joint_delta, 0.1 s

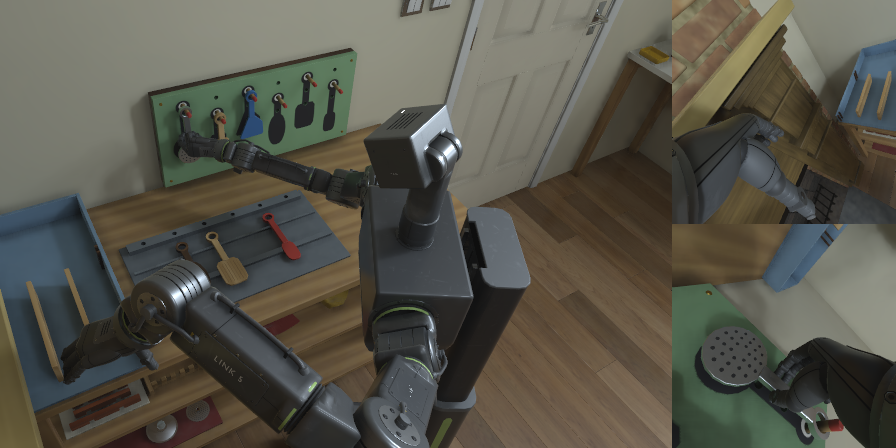R joints 8 44 9 75 1 -8 -53, 578 -634 221, 52 -86 0, 86 52 -6, 13, tips 12 26 105, 20 52 105, 6 51 106, -8 36 47, -18 35 43. L joints 158 53 -131 97 107 -74 35, 505 290 547, 0 0 -100, -100 0 0, 81, tips 13 10 103, 18 -89 104, 3 -90 105, -11 -90 102, -24 -88 86. Torso joints 773. Base. Camera 281 711 1276, -8 -70 -71, -99 1 10

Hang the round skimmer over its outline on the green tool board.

R495503502505502498502487t500504499i500499500m500497499r500500500l500500500 B500500500
